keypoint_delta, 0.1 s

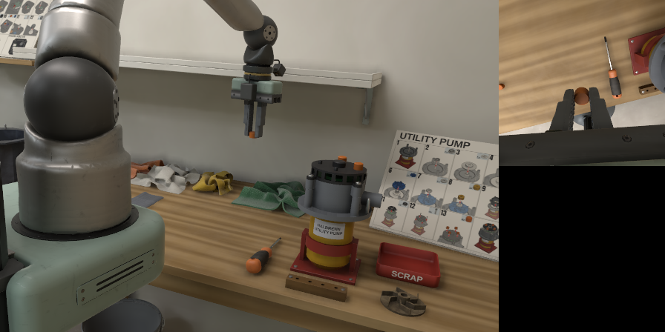R 21 172 990, 0 100 1, 84 1 -54, 18. Base. Camera 448, 2 25 97, 100 -7 0

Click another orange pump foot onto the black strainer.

R537463466516500492483500508
